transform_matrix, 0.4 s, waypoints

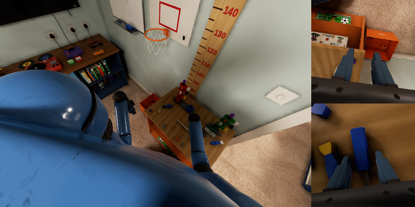R 433 -150 741, -15 -40 -91, -93 36 0, 48. L 344 369 874, 17 -7 -98, 37 93 0, 36. Base. Camera 91 33 1593, 47 25 -85, 47 -88 0
right matrix: -0.323 -0.935 -0.149 0.433 -0.846 0.356 -0.398 -0.150 0.425 -0.003 -0.905 0.741; gripper: 0.048
left matrix: -0.914 0.372 0.165 0.344 0.365 0.928 -0.068 0.369 -0.179 -0.002 -0.984 0.874; gripper: 0.036
base: 0.000 0.000 0.000

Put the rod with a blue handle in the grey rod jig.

right matrix: -0.323 -0.935 -0.149 0.433 -0.846 0.356 -0.398 -0.150 0.425 -0.002 -0.905 0.740; gripper: 0.007
left matrix: -0.914 0.371 0.165 0.344 0.365 0.928 -0.068 0.369 -0.179 -0.002 -0.984 0.873
